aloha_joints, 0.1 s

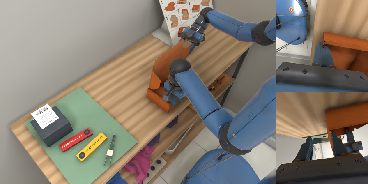R joints 14 25 56 53 -95 -105, 562 -154 105, 2 82 -58, -100 2 0, 49. L joints -21 0 97 0 -97 -70, 413 87 51, 1 0 -100, 100 -3 1, 2. Torso joints 790. Base. Camera 94 630 890, 44 -45 -78, -72 -69 -1
[-0.370, 0.001, 1.695, -0.005, -1.693, -1.227, 0.03, 0.244, 0.430, 0.985, 0.926, -1.656, -1.827, 0.53, 0.790, 0.000, 0.000, 0.000]

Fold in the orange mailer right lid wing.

[-0.365, -0.001, 1.683, 0.001, -1.680, -1.228, 0.00, 0.219, 0.357, 1.127, 0.937, -1.681, -1.754, 0.53, 0.789, 0.000, 0.000, 0.000]
